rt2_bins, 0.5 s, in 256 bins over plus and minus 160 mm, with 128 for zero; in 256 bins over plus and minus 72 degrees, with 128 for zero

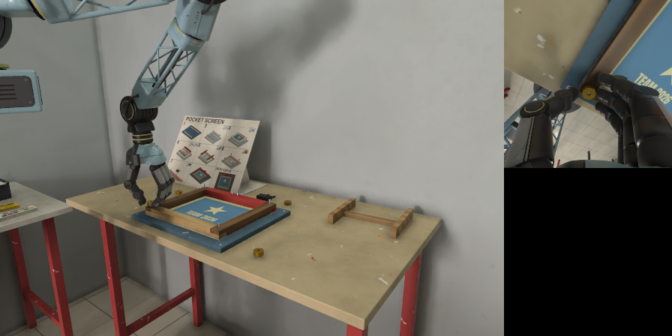R 429 152 68, 2 -2 -100, 78 -62 3, 32, tips 0 -28 176, 30 26 178, 0 26 178, -30 26 178. Camera 168 -948 433, 48 84 -25, 86 -50 -2

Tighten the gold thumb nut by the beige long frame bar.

0 128 126 128 127 128 218 202 128 128 128 128 128 128 128 128 128 128 128 128
